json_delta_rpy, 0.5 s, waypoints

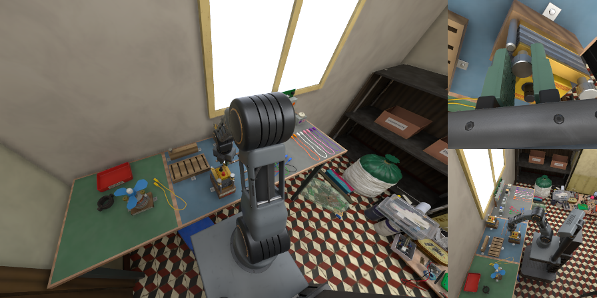R 427 -61 155, 4 -7 -100, -78 -63 1, 20. Base. Camera 12 134 763, 61 -27 -75, -41 -91 0

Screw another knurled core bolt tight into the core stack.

{"arm": {"position": {"x": -2.6, "y": 0.1, "z": -1.2}, "rotation": {"roll": 0.3, "pitch": 0.0, "yaw": -68.9}, "grip": 0.18}}
